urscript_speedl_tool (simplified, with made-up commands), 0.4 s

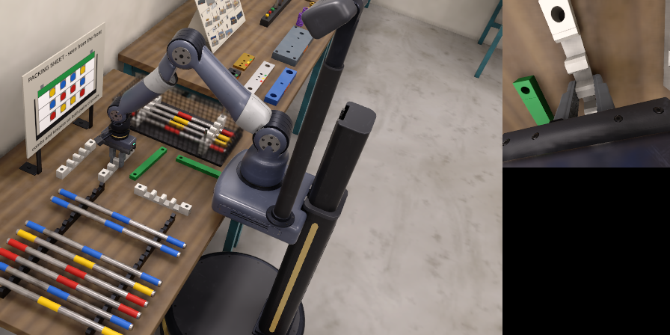R -196 1320 1478, 0 100 0, -93 0 36, 24. Base. Camera 2137, 14 64 76, 98 -21 0

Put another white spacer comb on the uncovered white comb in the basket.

speedl(in_tool([-0.001, 0.001, -0.069, 0.00, 0.00, 0.00]), a=5)
rq_move(255)
set_base([0.000, 0.000, 0.000])
